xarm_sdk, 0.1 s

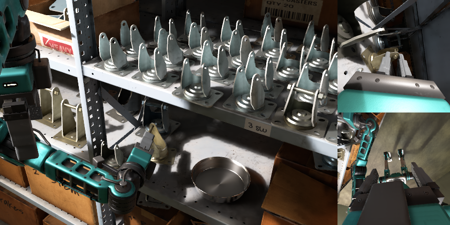R 346 -34 347, 0 0 -100, 0 -100 0, 94. L 573 246 79, 42 91 1, 36 -17 92, 22. Camera 450 -533 684, 19 82 -55, 97 -23 1
right.set_servo_cartesian([345.5, -33.6, 347.1, -180.0, 0.0, 0.0])
right.set_gripper_position(850)
left.set_servo_cartesian([572.7, 246.2, 78.9, 89.7, -23.4, 155.0])
left.set_gripper_position(202)

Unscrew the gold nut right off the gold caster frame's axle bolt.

right.set_servo_cartesian([345.4, -33.5, 347.5, -180.0, 0.0, 0.0])
left.set_servo_cartesian([572.9, 247.2, 79.9, 89.1, -53.1, 155.4])
left.set_gripper_position(256)
